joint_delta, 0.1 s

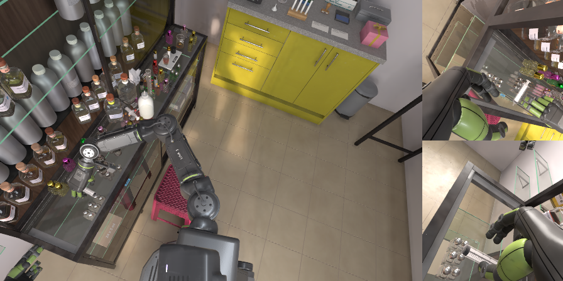R joints 84 59 -103 83 123 -48 -64, 508 -285 65, 3 -1 -100, 33 94 0, 36, tips 15 21 124, 23 72 125, 6 72 125, -10 40 66, -21 39 60. L joints 48 14 -32 78 74 -81 92, 539 -33 168, -28 -95 -15, -50 1 86, 40, tips 15 -19 124, 24 -75 126, 6 -75 125, -10 -40 66, -21 -39 59. Torso joints 439. Base. Camera 109 -18 1142, -6 -50 -86, -97 -16 16

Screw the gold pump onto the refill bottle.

R514505504509494487517501t500499500i500501500m500501500r500500500l500500500 L500500500499500500500500 B500500500
